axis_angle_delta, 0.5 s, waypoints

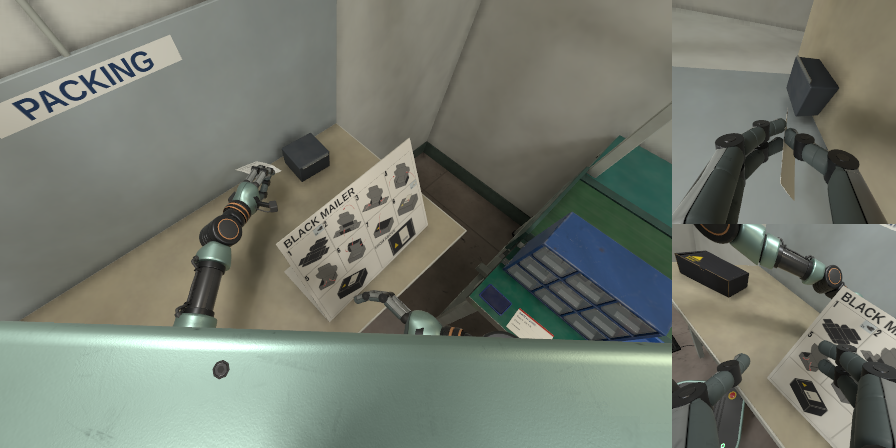R 204 -45 1020, 26 85 -46, 92 -6 39, 75, tips 0 -46 145, 12 45 146, -12 46 147. L 596 206 962, 93 -24 -29, -28 7 -96, 0, tips 0 7 145, 12 -5 146, -12 -6 146. Base. Head 2 62. Camera 115 3 1593, 47 1 -88, 3 -100 0

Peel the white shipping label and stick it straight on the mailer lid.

right position: 0.0 0.0 0.0; rotation: -0.44 0.87 -0.24 0.8; thumb: 0.0 0.0 0.0; index: 0.0 0.1 0.0; middle: 0.0 0.0 0.0
left position: 0.0 0.0 0.0; thumb: 0.0 -0.9 -0.4; index: 0.0 0.7 -0.4; middle: 0.0 0.6 -0.3
base: -5.2 -1.9 16.7
